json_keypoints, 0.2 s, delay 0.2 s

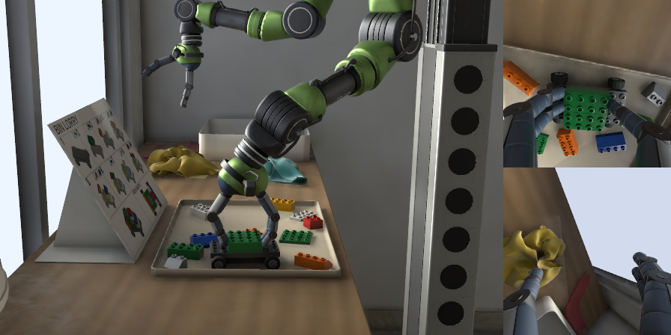R 624 -368 253, 58 -5 -81, 78 -25 57, 126, tips 0 -75 146, 12 74 147, -12 74 147. L 364 440 58, -2 0 -100, 99 11 -2, 57, tips 0 36 144, 12 -38 146, -12 -38 146. Base. Camera 328 1616 453, 2 -98 -22, -100 -2 1
{"right": {"points": [554.0, -362.8, 350.6, 567.0, -349.9, 211.4, 680.9, -386.7, 295.2], "thumb": [0.0, -74.9, 145.6], "index": [11.5, 73.7, 146.7], "middle": [-11.5, 73.7, 146.7]}, "left": {"points": [366.2, 440.0, 177.9, 402.4, 444.1, 57.2, 325.9, 435.8, 58.5], "thumb": [0.0, 35.9, 144.2], "index": [11.5, -38.0, 146.4], "middle": [-11.5, -38.1, 146.3]}, "base": [0.0, 0.0, 0.000]}

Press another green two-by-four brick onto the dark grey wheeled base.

{"right": {"points": [553.3, -363.3, 350.8, 566.4, -350.4, 211.5, 680.2, -387.2, 295.4], "index": [11.5, 73.6, 146.8], "middle": [-11.5, 73.6, 146.8]}, "left": {"points": [364.8, 440.3, 176.9, 393.8, 443.6, 56.5, 332.2, 437.0, 57.4], "thumb": [0.0, 2.0, 133.2], "index": [11.5, -8.8, 140.1], "middle": [-11.5, -8.8, 140.0]}, "base": [-0.2, 0.1, 0.000]}
